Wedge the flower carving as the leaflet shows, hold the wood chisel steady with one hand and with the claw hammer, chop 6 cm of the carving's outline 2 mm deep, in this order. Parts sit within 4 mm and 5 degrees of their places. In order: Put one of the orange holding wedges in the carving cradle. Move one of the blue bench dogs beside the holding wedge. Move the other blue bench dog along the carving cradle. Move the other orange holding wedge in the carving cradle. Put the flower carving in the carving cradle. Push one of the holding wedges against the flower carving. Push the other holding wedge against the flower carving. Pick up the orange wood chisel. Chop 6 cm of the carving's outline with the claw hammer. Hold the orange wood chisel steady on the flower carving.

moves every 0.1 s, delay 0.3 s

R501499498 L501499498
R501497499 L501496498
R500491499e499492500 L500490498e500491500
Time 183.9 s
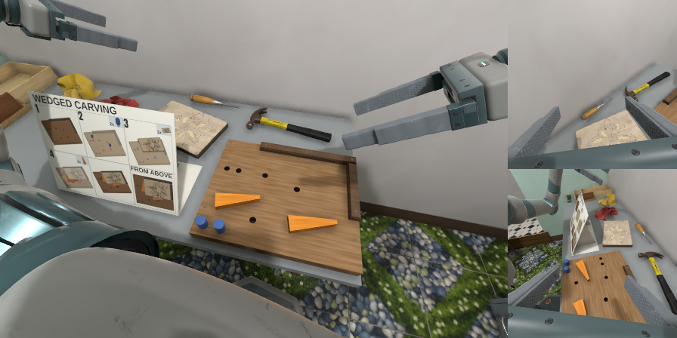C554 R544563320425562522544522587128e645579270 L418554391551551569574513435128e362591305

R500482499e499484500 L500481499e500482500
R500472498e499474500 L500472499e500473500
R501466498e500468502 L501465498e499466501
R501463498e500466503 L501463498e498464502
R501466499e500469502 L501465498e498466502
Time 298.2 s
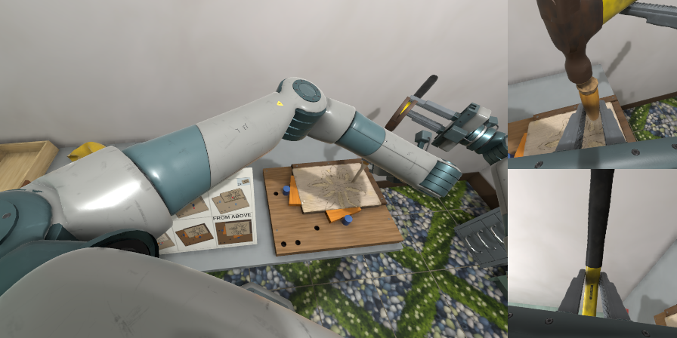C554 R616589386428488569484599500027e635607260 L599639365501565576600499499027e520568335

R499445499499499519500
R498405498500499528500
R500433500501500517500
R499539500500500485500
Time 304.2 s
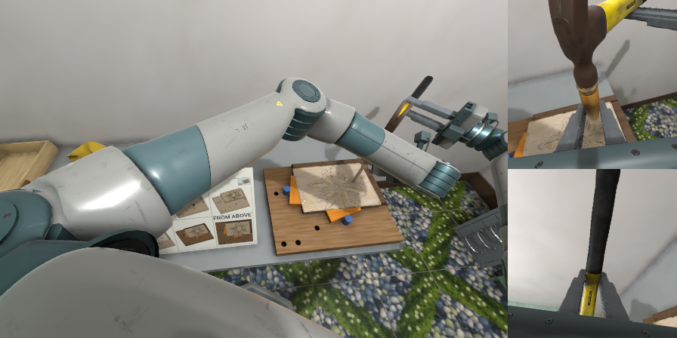C554 R618609390428504569504600499031e633606265 L599639364501565576600499499027e520568336

R497539499500499485500
R499614499499500463500
R499555498499500483500
R501445497500500519500e498499504
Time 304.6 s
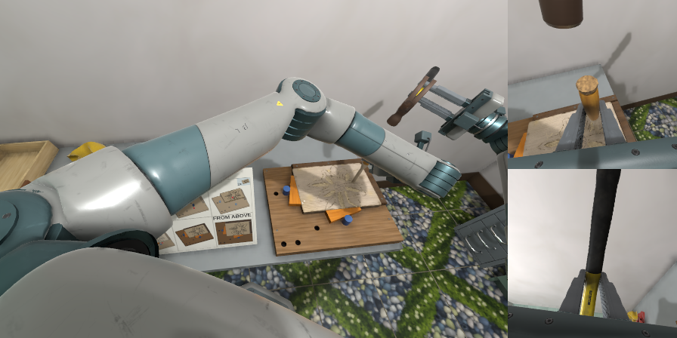C554 R618596390428495569493600500027e634605265 L599639365501565576600499499027e520568336

R498405496503499528500
R498433499503500517500
R496539499500499485500
R498614499499499463500
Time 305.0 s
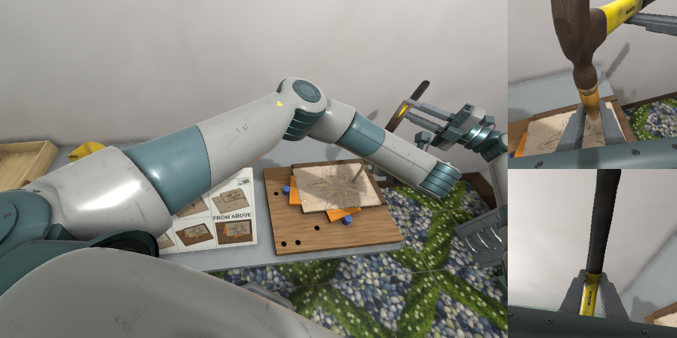C554 R618594390428492569488599499027e633606264 L599639365501565576600499499027e520568335

R500555498499499483500
R501445497499500519500
R498406496503500527500
R497433498503500517500
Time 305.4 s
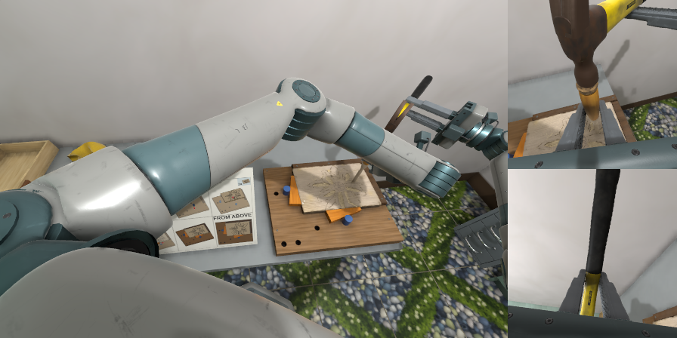C554 R618609391428504569504600498031e633606266 L599639364501565576600499499027e520568335

R496539499500499485500
R498614499499499463500
R500555499499500483500
R501445498499500519500
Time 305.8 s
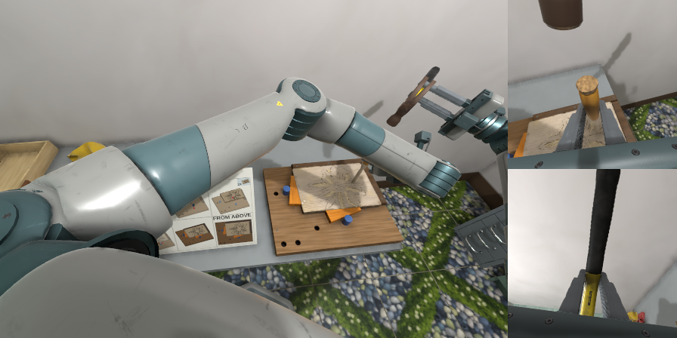C554 R618596390428495569493600500026e634605265 L599639365501565576600499499027e520568336

R498405496502499528500e501496502
R497433498503500517500
R496539498500499486500
R498614499499500463500
